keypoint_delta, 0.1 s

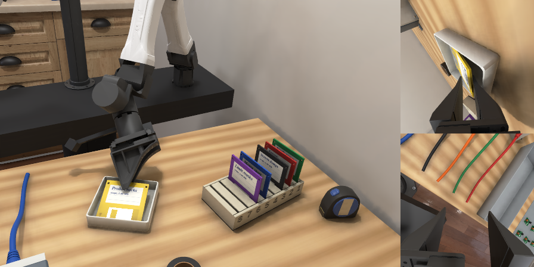R -550 321 528, 5 91 -42, -49 -34 -80, 75. L -120 491 550, 38 57 -73, 6 77 63, 18. Camera 1325, 4 54 84, 100 -8 0

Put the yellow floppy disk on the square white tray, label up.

R500500500 L498489494503515520502520514
